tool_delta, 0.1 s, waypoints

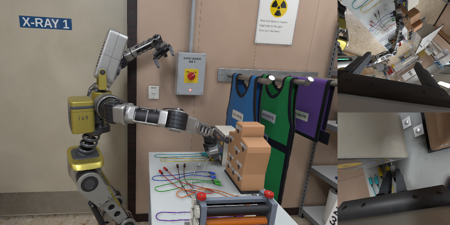R 283 516 1134, 31 85 43, 9 42 -90, 11. L -23 -7 1373, 28 62 -73, 73 -64 -26, 110. Base. Camera 1385, 1 23 97, 100 -4 0

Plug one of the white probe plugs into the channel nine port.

R512500505500499500489 L500500500500500500500 B500500500
